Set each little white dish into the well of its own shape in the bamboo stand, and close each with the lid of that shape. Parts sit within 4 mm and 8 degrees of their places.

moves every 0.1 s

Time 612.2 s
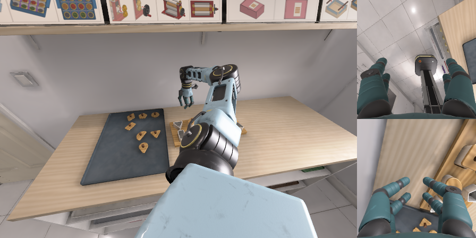C542 R513620417500600499557499418025t519480631i519520631m481520631r481480631e545547348 L373568224500600500533500594111t519566631i519434631m481434631r481566631e420527164 E430542

R442502510501498501500
R456502507
R470502504501499500500
R484500501
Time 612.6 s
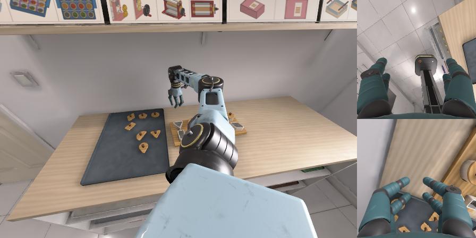C542 R499621420500600500558500419025t519480631i519520631m481520631r481480631e535558352 L373568223500600500533500594111t519566631i519434631m481434631r481566631e420526164 E430542

hold
hold
R500499499
hold
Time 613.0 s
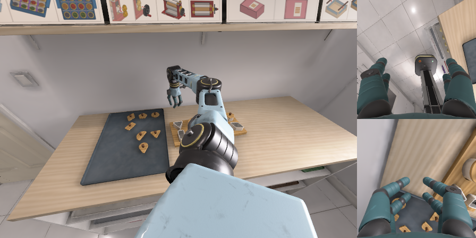C542 R497621420500600500559500419025t519480631i519520631m481520631r481480631e533559352 L373568223500600500533500594111t519566631i519434631m481434631r481566631e420526164 E430542

hold
hold
B502501500
B509505500
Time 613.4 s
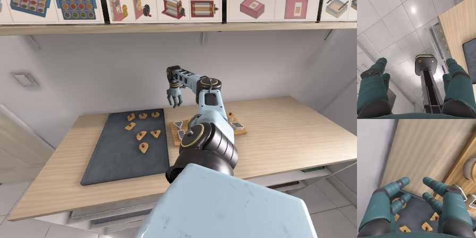C542 R497621420500600500559500419025t519480631i519520631m481520631r481480631e533560352 L373567223500600500533500594111t519566631i519434631m481434631r481566631e420527164 E430542

B519511500
B529516499
B538521499
B545525499
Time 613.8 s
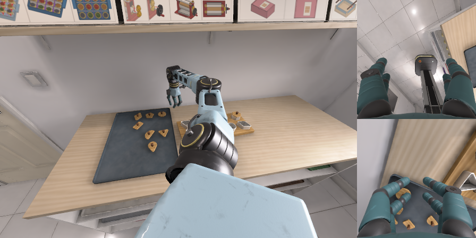C542 R496621420500600500559500419025t519480631i519520631m481520631r481480631e535560352 L372568223500600500533500594111t519566631i519434631m481434631r481566631e422527164 E430542

B549528500
B551529500
B552529499
B551528499
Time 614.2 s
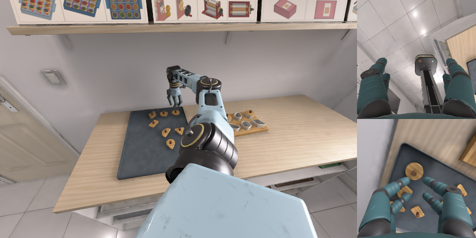C542 R497621420500600500559500419025t519480631i519520631m481520631r481480631e536560353 L373568223500600500533500594111t519566631i519434631m481434631r481566631e423527165 E430542

B548527499
B543524499
B535520500
B526515500
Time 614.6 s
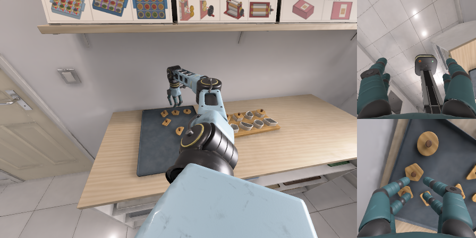C542 R498621420500600500559500419025t519480631i519520631m481520631r481480631e537559353 L374568224501600500533500594111t519566631i519434631m481434631r481566631e423526164 E430542

B517509500
hold
hold
hold
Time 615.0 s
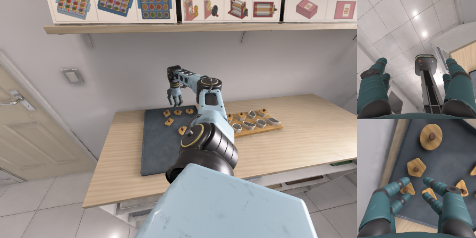C542 R498621420500600500559500419025t519480631i519520631m481520631r481480631e534559352 L374567223500600500533500594111t519566631i519434631m481434631r481566631e420526163 E430542

hold
hold
hold
hold
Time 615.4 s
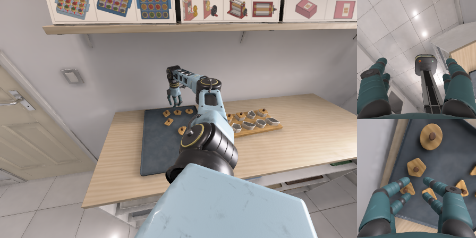C542 R497621420500600500559500419025t519480631i519520631m481520631r481480631e534560352 L373568223500600500533500594111t519566631i519434631m481434631r481566631e420527164 E430542

hold
hold
R502505500
R503513501500501500500
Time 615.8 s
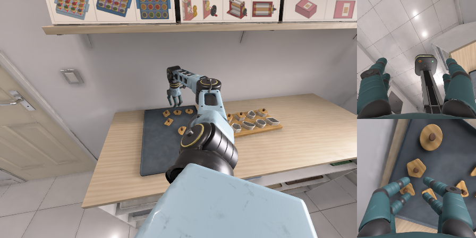C542 R497622420500600500559500419025t519480631i519520631m481520631r481480631e533560352 L373568223500600500533500594111t519566631i519434631m481434631r481566631e420526164 E430542

R503522501
R503529501
R502531500
R502530499
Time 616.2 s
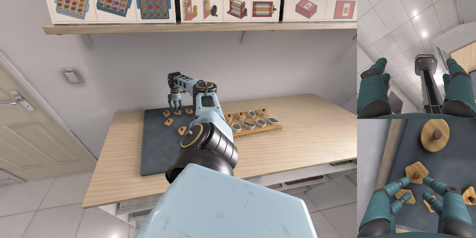C542 R498632421500600500558500419025t519480631i519520631m481520631r481480631e530564352 L373568223500600500533500594111t519566631i519434631m481434631r481566631e420526164 E430542

R501523498
R501516498
hold
hold
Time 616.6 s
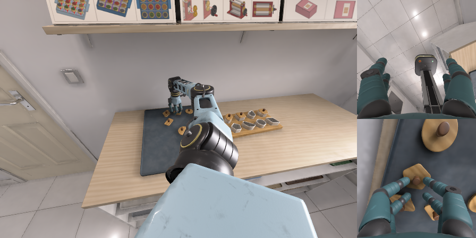C542 R498637421500600500558500419025t519480631i519520631m481520631r481480631e529566352 L373568223500600500533500594111t519566631i519434631m481434631r481566631e420526164 E430542

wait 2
Rt500510500i500490500m500490500r500509500
Rt500502500i500496499m500496499r500504499
Rt500502500i500497500m500497500r500503500
Rt500504500i500496500m500496500r500504500
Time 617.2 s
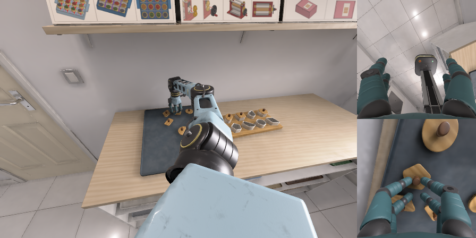C542 R498637421500600500558500419016t519483631i519515630m481516631r481485630e529566352 L373568223500600500533500594111t519566631i519434631m481434631r481566631e420526164 E430542

Rt500504501i500497501r500503501
Rt500504500i500496500r500504500
Rt500502499i500497499m500498499r500502499
Rt500506497i500490496m500493497r500507497
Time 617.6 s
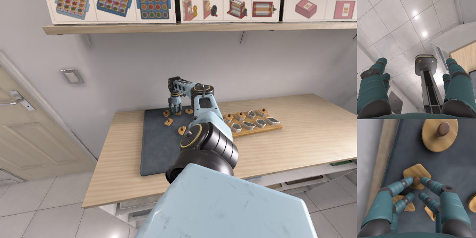C542 R498637421500600500558500419012t519486631i519514631m481511630r481489630e529566352 L373568223500600500533500594111t519566631i519434631m481434631r481566631e420526164 E430542

Rt500509495i500485493m500487494r500512494
Rt500510495i500484492m500488494r500512494
R501495498t500510496i500483493m500490496r500510496
R501487498i500484493
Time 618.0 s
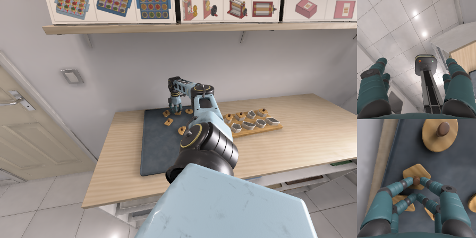C542 R498637421500600500558500419010t519487630i519513631m481506628r481494628e529566352 L373568223500600500533500594111t519566631i519434631m481434631r481566631e420526164 E430542

R501475498
R501461498r500508496
R504456496500502500500
R511460493500504500500
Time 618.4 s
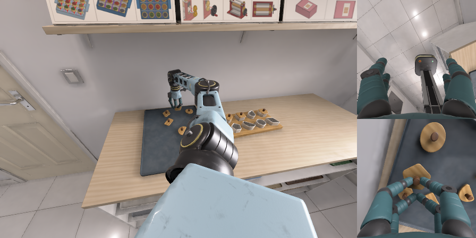C542 R499625421500600500557500418010t519487630i519513631m481506629r481494628e532562352 L373568223500600500533500594111t519566631i519434631m481434631r481566631e420526164 E430542

R524469488500509500500
R540478482500514500500
R554486476499519500500
R561492471499522501500
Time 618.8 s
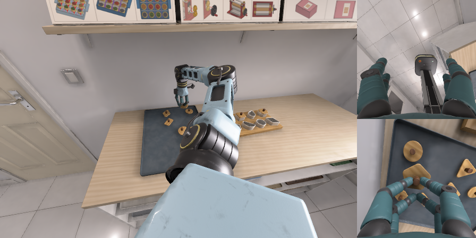C542 R512618415501600501543501410010t519487630i519513631m481506629r481494628e544548349 L373568223500600500533500594111t519566631i519434631m481434631r481566631e420526164 E430542

R564496470499524501500e536458474
R565498470499524501500e533467473
R566500470499524500500
R565500471499524500500
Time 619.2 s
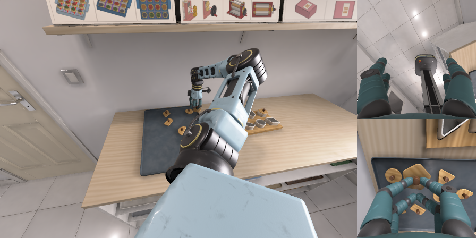C542 R533618406500600501517501401010t519487630i519513631m481506629r481494628e555534340 L373568224500600500533500594111t519566631i519434631m481434631r481566631e420527164 E430542

R565500471499524500500
R564499471499524500500
R564499471499524500500
R564499471499524500500e519490474
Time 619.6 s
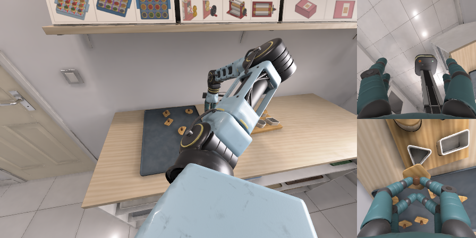C542 R554618397500600501489500401010t519487630i519513631m481506629r481494628e563527331 L373568224500600500533500594111t519566631i519434631m481434631r481566631e419527164 E430542

R564499471499523500500e519493475
R564499472500523500500e518496476
R561499473500522499500e515497479
R556500474500521499500
